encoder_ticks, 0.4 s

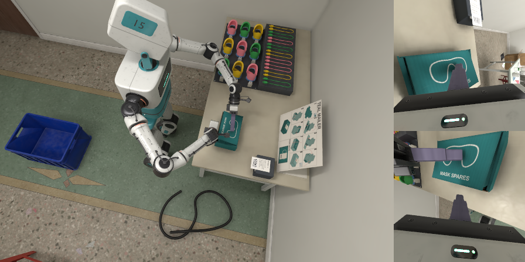R joints 85 48 -101 103 107 -49 47, 448 -79 900, 0 56 -83, -3 -82 -56, 0. L joints 69 23 -81 75 94 -47 44, 567 -48 888, 16 -67 -72, -2 -74 68, 0. Torso joints 384. Base. Camera 461 -688 2159, -8 41 -91, 97 24 2
3015,2591,899,3223,3270,1485,2582,0,2829,2314,1128,2906,3122,1512,2545,0,384,0,0,2048

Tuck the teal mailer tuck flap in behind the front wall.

3197,2642,803,3389,3007,1318,2685,22,2807,2319,1115,2911,3102,1533,2551,0,383,0,0,2048
